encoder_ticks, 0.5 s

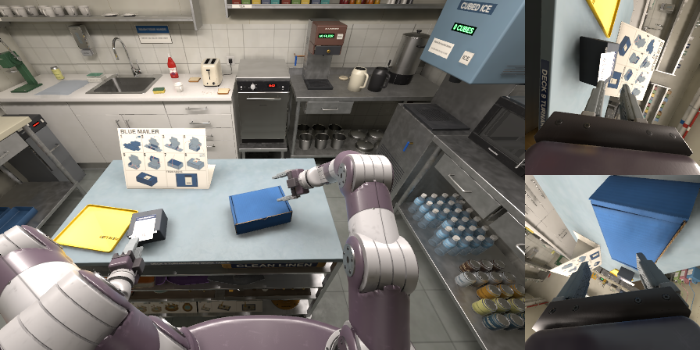R joints 4 49 8 82 -108 -50 5, 602 -64 1044, 30 70 -65, -78 -21 -59, 82. L joints 61 20 61 107 -46 -77 -96, 370 431 1005, 92 23 -31, 30 8 95, 30. Torso joints 785. Base. Head 0 43. Camera 24 2 1666, 73 0 -69, 0 -100 0
2094,2605,2140,2977,814,1484,2101,82,2745,2276,2741,3261,1529,1170,959,30,785,0,0,2048,2048,2542

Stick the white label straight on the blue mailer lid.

2094,2606,2141,2977,814,1485,2100,82,2734,2366,2741,3162,1546,1171,965,30,785,0,0,2048,2048,2542
